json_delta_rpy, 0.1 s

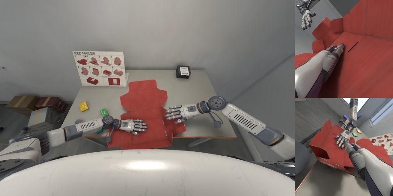R 355 -214 906, 0 11 -99, 3 99 11, 27, tips 55 104 74, 27 143 97, 4 150 106, -18 145 98, -40 123 85. L 339 95 733, 6 -36 -93, 6 93 -36, 30, tips 56 -104 75, 27 -144 96, 5 -153 102, -18 -145 97, -40 -123 85. Base. Head 0 56. Camera 120 0 1497, 56 0 -83, 0 -100 0

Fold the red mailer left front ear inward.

{"right": {"position": {"x": -2.5, "y": 17.8, "z": -2.6}, "rotation": {"roll": -0.9, "pitch": 0.1, "yaw": -1.9}, "grip": 0.28}, "left": {"grip": 0.16}}
